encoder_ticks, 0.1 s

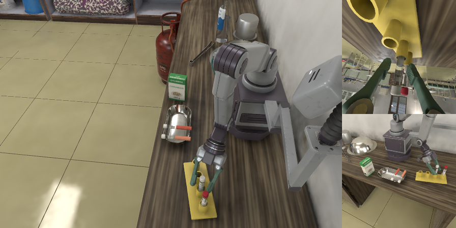R joints -59 58 136 -7 -53 -2, 198 370 877, 24 59 -77, -92 39 1, 38. Camera 242 753 1615, 9 -68 -73, -99 -11 -2
1377,2703,3598,1968,1440,2027,38

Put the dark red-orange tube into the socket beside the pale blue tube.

1397,2681,3616,1921,1455,2054,38
